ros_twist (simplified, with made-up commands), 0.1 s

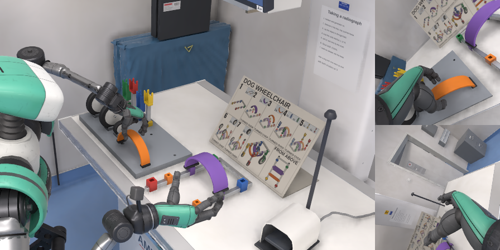R 510 -249 344, 59 80 11, 80 -56 -21, 96, tips 15 -12 123, 21 106 124, 4 106 125, -13 107 122, -28 104 102. L 412 347 121, -3 7 -100, -90 -44 0, 51, tips 15 -14 124, 24 -80 125, 6 -80 126, -10 -40 66, -21 -39 60. Base. Camera 276 -1116 1066, 19 83 -52, 98 -19 5

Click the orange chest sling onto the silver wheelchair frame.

right_twist: {linear: {x: 0.000, y: 0.000, z: 0.000}, angular: {x: 0.00, y: 0.00, z: 0.00}}
right_gripper: {position: 0.096}
right_thumb: {thumb_x: 0.000, thumb_y: 0.000, thumb_z: 0.000}
right_index: {index_x: 0.000, index_y: 0.000, index_z: 0.000}
right_middle: {middle_x: 0.000, middle_y: 0.000, middle_z: 0.000}
right_ring: {ring_x: 0.000, ring_y: 0.000, ring_z: 0.000}
right_little: {little_x: 0.000, little_y: 0.000, little_z: 0.000}
left_twist: {linear: {x: 0.000, y: 0.000, z: 0.000}, angular: {x: 0.00, y: 0.00, z: 0.00}}
left_gripper: {position: 0.042}
left_thumb: {thumb_x: 0.000, thumb_y: 0.000, thumb_z: 0.000}
left_index: {index_x: 0.000, index_y: 0.013, index_z: 0.000}
left_middle: {middle_x: 0.000, middle_y: 0.014, middle_z: 0.000}
left_ring: {ring_x: 0.000, ring_y: 0.000, ring_z: 0.000}
left_little: {little_x: 0.000, little_y: 0.000, little_z: 0.000}
cmd_vel: {linear: {x: 0.000, y: 0.000}, angular: {z: 0.00}}
